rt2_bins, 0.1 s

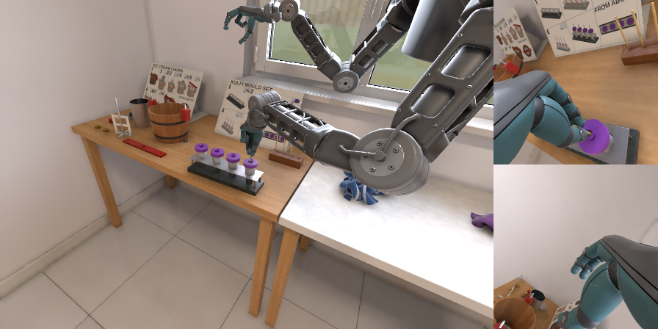R 631 -262 497, 59 -2 -80, 80 -4 59, 60, tips 15 9 124, 24 84 126, 7 84 125, -10 40 66. L 466 29 155, 3 5 -100, -50 87 3, 0, tips 16 -36 125, 20 -51 123, 7 -49 125, -10 -41 59. Base. Camera 320 739 562, 18 -82 -54, -97 -26 6

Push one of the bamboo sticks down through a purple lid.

0 128 128 128 128 128 128 97 128 128 128 128 128 128 128 128 128 128 128 128 128 128 128 128 128 128 253 129 128 128 128 128 128 128 128 128 128 128 128 128 128 128
